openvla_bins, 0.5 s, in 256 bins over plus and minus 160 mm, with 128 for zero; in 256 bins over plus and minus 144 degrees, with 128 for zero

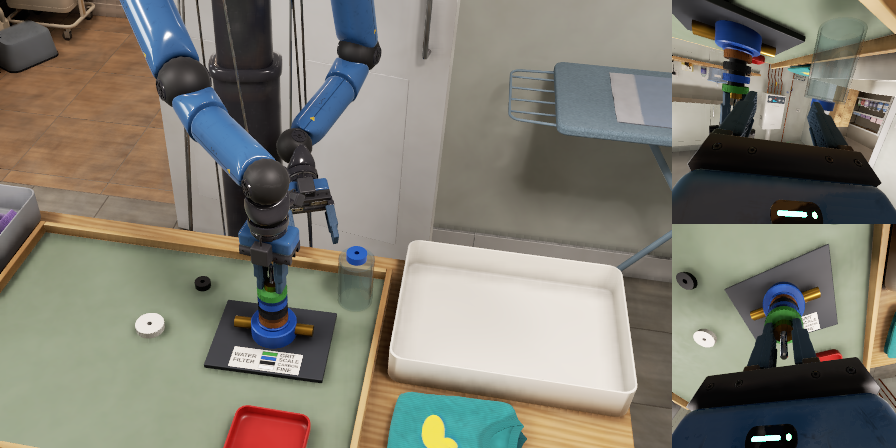R -116 104 1410, -1 77 63, 95 21 -24, 25. L -43 28 1528, 20 85 -49, 98 -13 17, 72. Base. Camera 1134, 1 -77 -64

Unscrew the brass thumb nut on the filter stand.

128 128 128 129 93 99 0 94 169 116 128 140 137 195 128 128 128
